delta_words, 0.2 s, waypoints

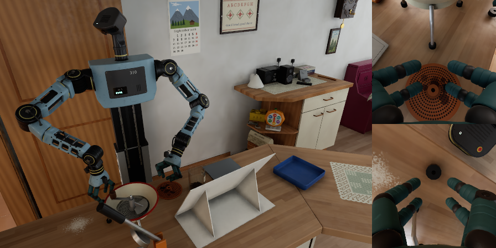R -414 798 878, 0 100 0, 56 0 83, 39, tips 19 -28 131, 19 28 131, -19 28 131, -19 -28 131. L -136 784 953, -43 66 -61, -82 0 58, 32, tips 19 25 109, 19 -24 109, -19 -24 109, -19 25 109. Base. Camera 1765, -2 45 89, 100 4 0

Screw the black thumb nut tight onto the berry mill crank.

R down 5 close 1t500501499i500499499m500498499r500502499 L right 0 tipaway 0 close 1t500500500i500500499m500500500r500500500 B500500500
